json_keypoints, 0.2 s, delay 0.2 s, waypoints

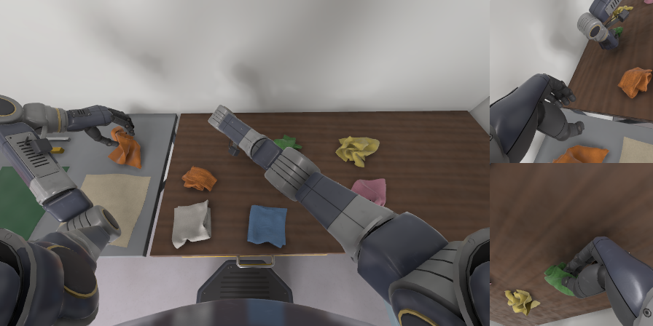R 552 -100 856, 8 -96 -25, -2 25 -97, 2, tips 16 33 124, 21 50 125, 5 51 127, -13 47 121, -28 49 109. L 495 372 1002, 15 -19 -97, -61 75 -25, 40, tips 15 -19 125, 21 -74 126, 4 -75 125, -12 -75 122, -28 -77 109. Base. Head 0 57. Camera 104 2 1471, 54 0 -84, 0 -100 0
{"right": {"points": [543.3, 15.4, 886.4, 552.7, -103.1, 866.5, 552.2, -97.6, 845.5], "thumb": [15.5, 33.4, 124.3], "index": [20.9, 49.5, 125.4], "middle": [4.6, 50.6, 126.9], "ring": [-12.9, 47.4, 121.4], "little": [-27.9, 49.3, 109.4]}, "left": {"points": [477.4, 395.3, 1118.0, 477.2, 394.5, 994.3, 513.6, 349.5, 1009.0], "thumb": [15.2, -19.5, 124.8], "index": [20.6, -73.8, 125.8], "middle": [3.8, -74.6, 125.4], "ring": [-12.2, -75.3, 121.9], "little": [-27.9, -77.1, 109.3]}, "base": [0.0, 0.0, 0.000], "head": [-0.001, 1.001]}

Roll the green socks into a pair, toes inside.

{"right": {"points": [542.5, 17.3, 880.5, 552.6, -101.9, 866.6, 552.3, -98.0, 847.0], "thumb": [20.8, 74.1, 103.2], "index": [18.5, 26.5, 113.4], "middle": [5.1, 35.3, 118.4], "ring": [-12.8, 47.5, 121.2], "little": [-27.8, 49.5, 109.4]}, "left": {"points": [477.4, 395.4, 1117.9, 477.3, 394.5, 994.3, 513.4, 349.7, 1008.9], "thumb": [15.3, -19.5, 124.8], "index": [20.6, -74.0, 125.9], "middle": [3.8, -73.9, 125.8], "ring": [-12.2, -76.1, 121.8], "little": [-27.8, -77.6, 109.3]}, "base": [-0.8, 0.0, 0.000]}
